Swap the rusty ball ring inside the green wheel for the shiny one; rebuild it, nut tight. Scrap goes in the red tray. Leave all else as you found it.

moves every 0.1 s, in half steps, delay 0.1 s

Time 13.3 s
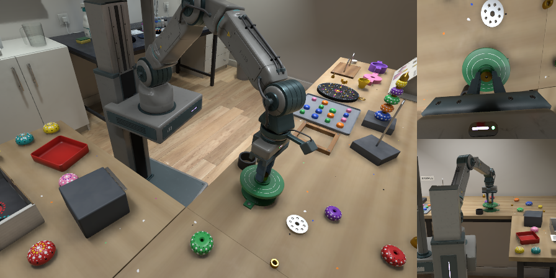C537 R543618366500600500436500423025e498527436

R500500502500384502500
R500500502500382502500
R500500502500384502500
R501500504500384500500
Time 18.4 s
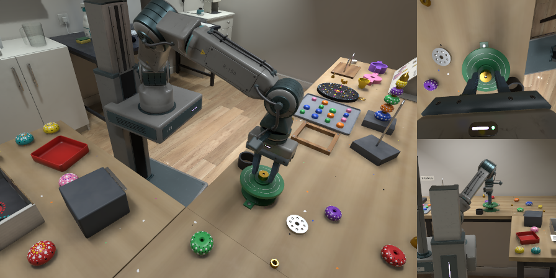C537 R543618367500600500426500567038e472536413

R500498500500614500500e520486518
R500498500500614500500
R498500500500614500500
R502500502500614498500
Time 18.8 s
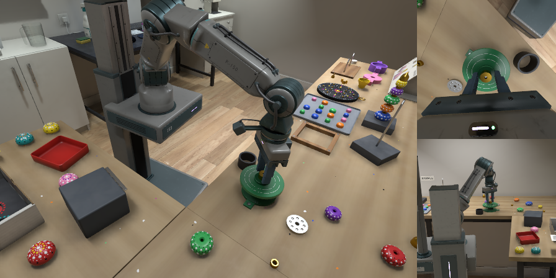C537 R543618366500600500498500600038e476532417

R500500500500616498500
R498500500500616500500e518492517
R500500500500614500500
R500500500500614498500
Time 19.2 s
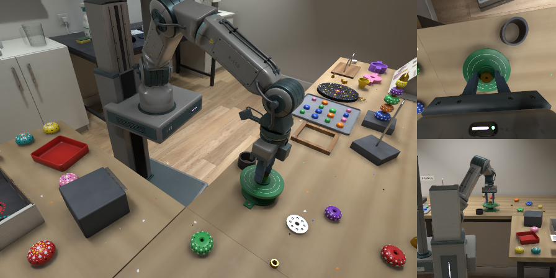C537 R543618367500600500571500570038e480530421

R500498500500614498500
R500498500500614498500
R502500500500614498500
R500500500502614500500
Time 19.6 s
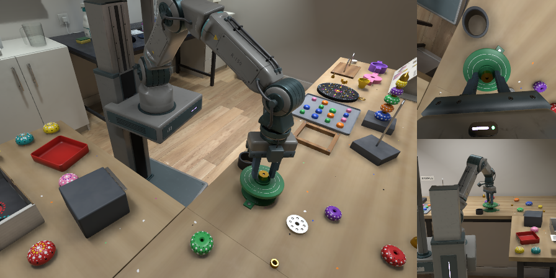C537 R543618367500600500600500497038e485528426

R500500500502614500500
R500500500500614498500e517496515
R500500500500614498500
R498498500500616498500
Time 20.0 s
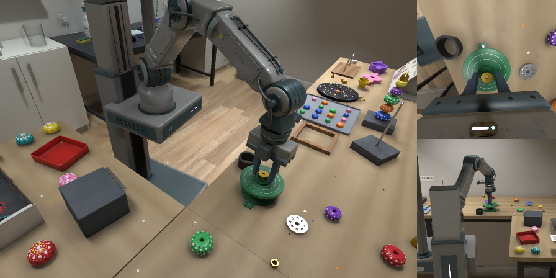C537 R543618366500600500567500426038e490527429

R500500500500616500500
R500500502500614500500
R500500500502614500500
R500500500500614498500e519502514
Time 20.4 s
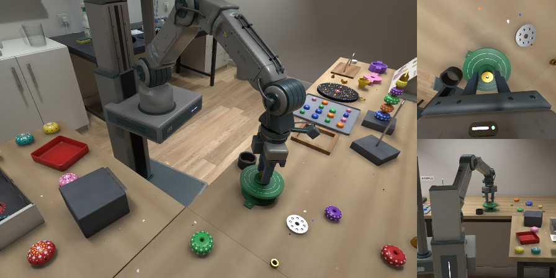C537 R543618367500600500492500400038e494527433

R500500500500606498500
R500500500500570500500
hold
R500500500
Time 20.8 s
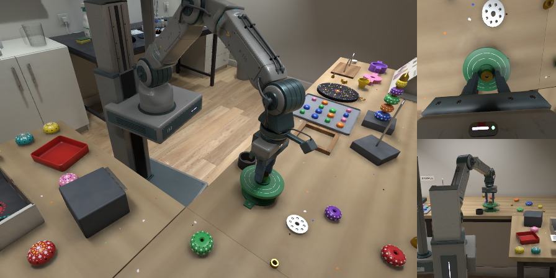C537 R543618367500600500430500429038e498527436

hold
hold
R500500500500500500500
R500500500500500500462
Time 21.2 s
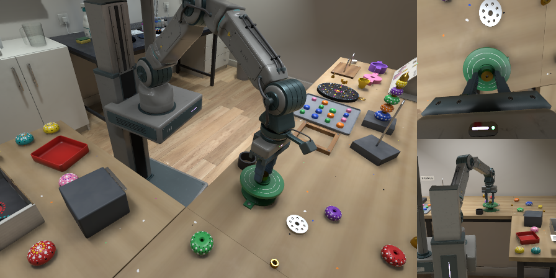C537 R543618367500600500429500430038e498528436

hold
hold
hold
R502500502500476500500
R502500502500432500500
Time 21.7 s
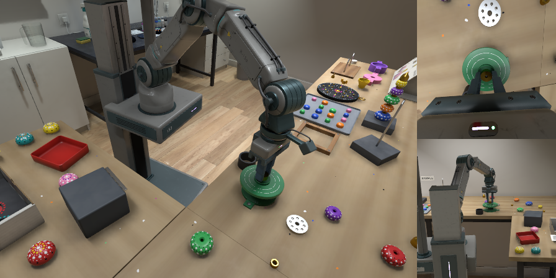C537 R543618366500600500428500430025e498528436

R502500500500398500500
R500500502500386500500
R502500502500384500500e473496481
R502498502500384500500
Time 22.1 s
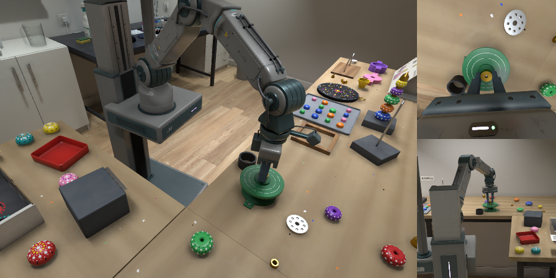C537 R543618366500600500480500402025e495527434

R502498502500384500500
R501498504500384502500
R501498504498384502500
R501498504500384500500e473502481
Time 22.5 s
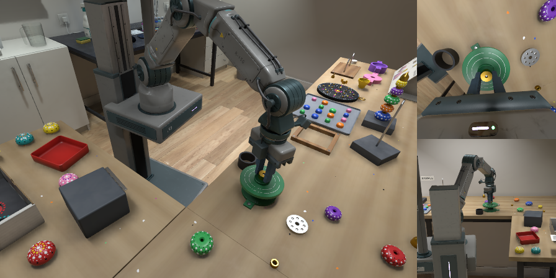C537 R543618366500600500557500418025e490527430

R501498504500384500500
R501498504502384502500
R499498504500384502500
R499498506500384502500e473508477
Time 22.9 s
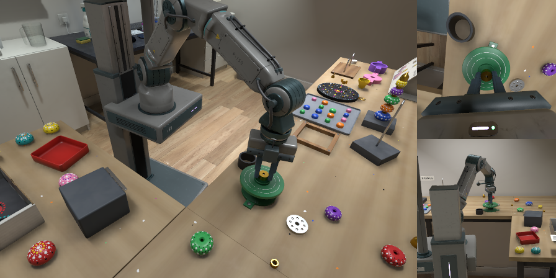C537 R543618366500600499599500485025e486528426

R499496504500384502500
R497496505502384502500
R497496505501384504500
R497496505501384504500
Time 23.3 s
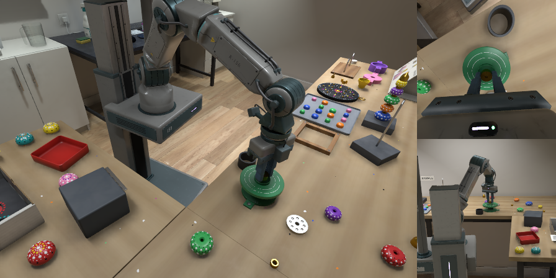C537 R544618366501600499579500562025e481529422

R497496505501384504500
R497496503500384502500e475514477
R497496503500384502500
R497496503500386502500
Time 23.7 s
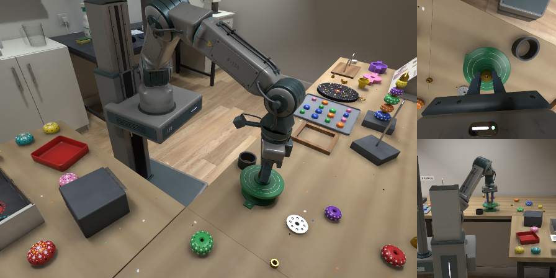C537 R544617366501600500509500600025e477532418

R496496501498386502500
R496496501498384502500e477518478
R496496501500384502500
R496496499500384502500
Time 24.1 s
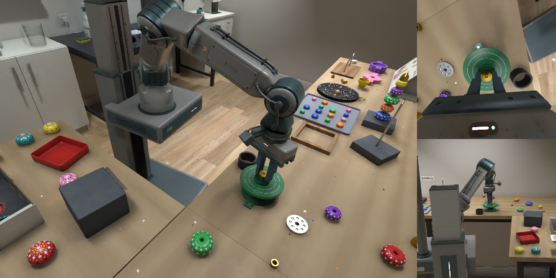C537 R544617366500600500434500575025e472535414

R496496499500386502500
R498494498500386502500
R498494498500386502500e482522481
R498494498498384500500
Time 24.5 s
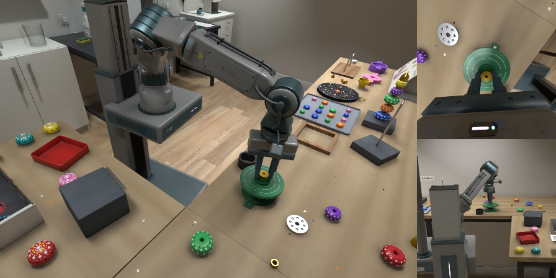C537 R543617366500600500400500504025e469539410

R498494498500384500500
R500494498500386502500e486528481
R500494498500410500500
R500494498500452500500
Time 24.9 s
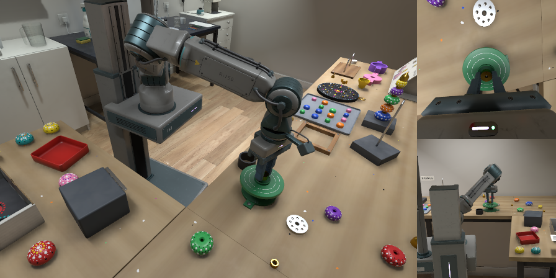C537 R543617366500600501429500430025e465544405

hold
hold
hold
R500494498498502500513
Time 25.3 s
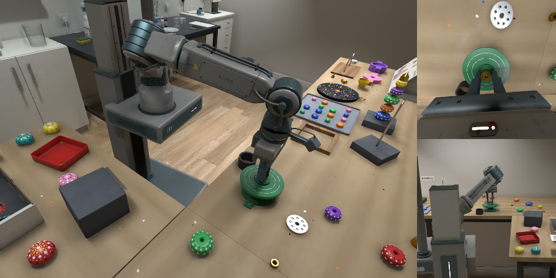C537 R543617366500600501445501416025e465546404

hold
R500498502
hold
R500502502500524500500
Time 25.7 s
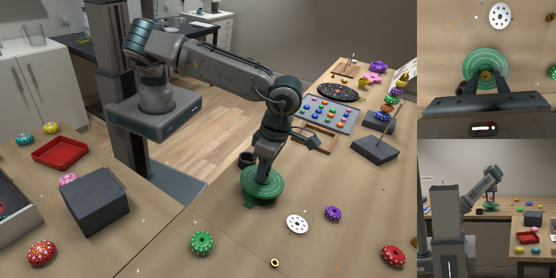C537 R543616366500600500445500417038e465545405

R500500500500568498500
R500500500500602498500
R500500500500614498500
R500500500500614498500e514480515
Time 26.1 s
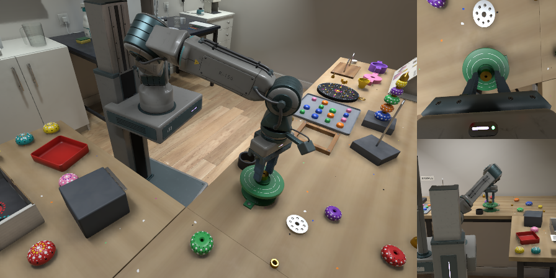C537 R543616366500600500416500445038e466543407

R500500502500614500500
R500500502500614500500
R500500500500614498500
R500500500500614498500
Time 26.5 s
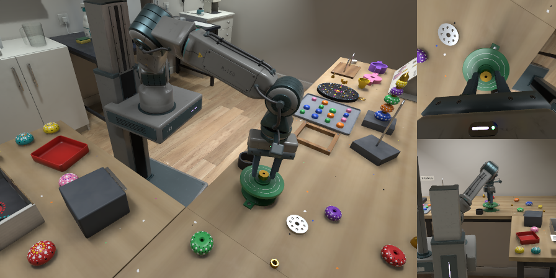C537 R543617366500600500403500523038e469538410

R498500500500616498500e516484517
R502498500500616500500
R500500500500614500500
R500500500500614498500
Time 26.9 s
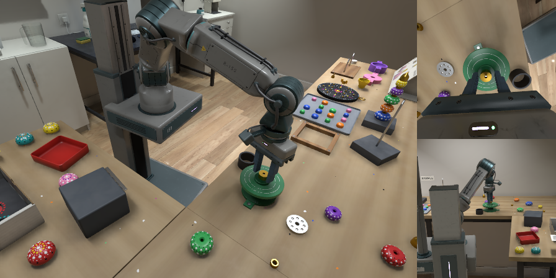C537 R543617366500600500450500586038e473534415

R500500502500614498500
R498500500500614498500
R500500500500614500500
R500500500502614500500e517490515
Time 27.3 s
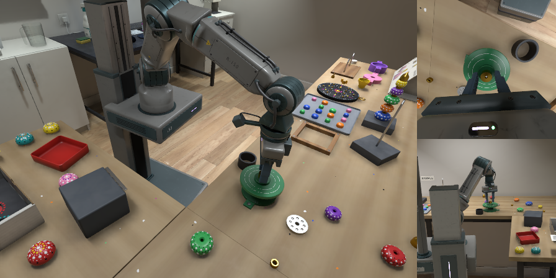C537 R543617366500600500528500596038e478531419

R502500500502614498500
R500500500500614498500
R500500502500614500500
R500500502500616500500
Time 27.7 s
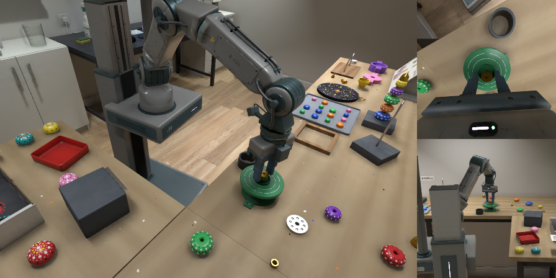C537 R543617366500600500589500546038e482529423

R500500500500616498500e518496517
R500500500500614498500
R500500500500614498500
R500500500500614500500
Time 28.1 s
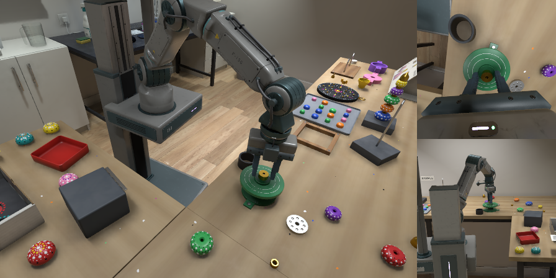C537 R543617366500600500594500467038e486528427

R500500502502614500500
R500500500500614498500
R500500500500614498500
R500500502500614498500e519498514
